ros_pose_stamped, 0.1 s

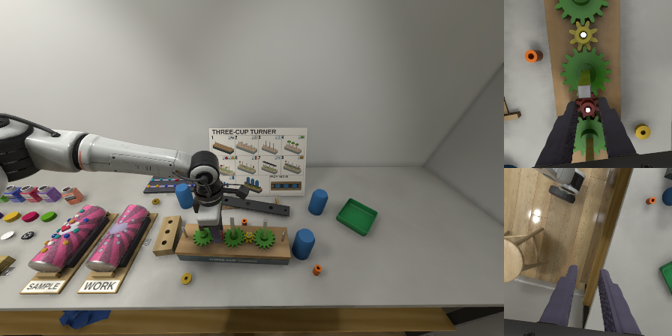R 270 -351 329, 0 0 -100, 96 28 0, 30. L 423 166 88, 0 1 -100, -98 -22 0, 30. Base. Head 10 38. Camera 155 14 572, 78 13 -61, 17 -99 0
right_pose: {position: {x: 0.2696, y: -0.3506, z: 0.3288}, orientation: {x: -0.600, y: -0.800, z: 0.002, w: 0.001}}
right_gripper: {position: 0.0302}
left_pose: {position: {x: 0.4228, y: 0.1661, z: 0.0878}, orientation: {x: -0.780, y: 0.626, z: 0.002, w: 0.003}}
left_gripper: {position: 0.0298}
base: {forward: 0.0000, left: 0.0000, turn_left: 0.000}
head: {pan: 0.167, tilt: 0.662}

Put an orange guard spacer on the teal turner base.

left_pose: {position: {x: 0.4228, y: 0.1661, z: 0.1032}, orientation: {x: -0.780, y: 0.626, z: 0.002, w: 0.003}}
head: {pan: 0.164, tilt: 0.662}
